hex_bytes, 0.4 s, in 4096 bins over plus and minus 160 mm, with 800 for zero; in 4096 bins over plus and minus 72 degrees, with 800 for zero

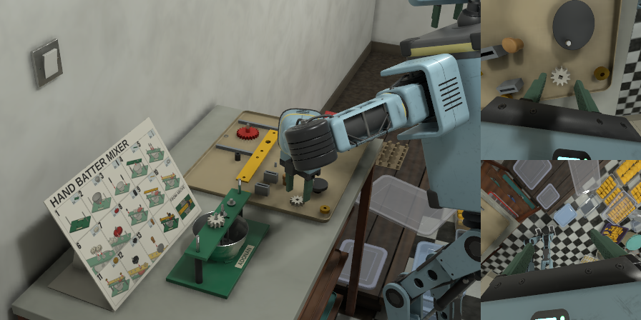R 675 721 2006, 0 100 0, 77 0 64, 110. L 166 1024 1456, -1 100 -1, 67 0 -74, 55. Base. Camera 1067, 0 53 85, 100 -1 0

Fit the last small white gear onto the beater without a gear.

80080080080080080000080480681B800800800809800800800
